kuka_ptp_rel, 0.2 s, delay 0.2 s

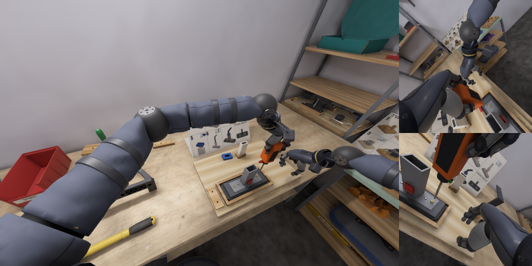R joints 89 73 -109 100 88 -34 -3, 538 -350 121, 0 0 -100, 87 50 0, 38, tips 15 20 124, 24 73 126, 6 74 125, -10 40 66, -21 39 60. L joints 90 -6 -85 71 84 -57 7, 512 -230 261, 1 0 -100, -33 94 -1, 36, tips 16 -20 125, 21 -71 126, 4 -70 125, -12 -70 121, -28 -67 109. Torso joints 809. Base. Head 7 41. Camera 135 9 648, 75 10 -66, 13 -99 0

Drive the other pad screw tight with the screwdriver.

R: PTP_REL {A1 -0.01, A2 0.00, A3 -0.01, A4 0.04, A5 -0.09, A6 0.01, A7 0.09}
R: GRIP(37.8)
L: PTP_REL {A1 -0.07, A2 0.00, A3 -0.04, A4 -0.02, A5 -0.05, A6 0.07, A7 -0.02}
L: GRIP(20.3)
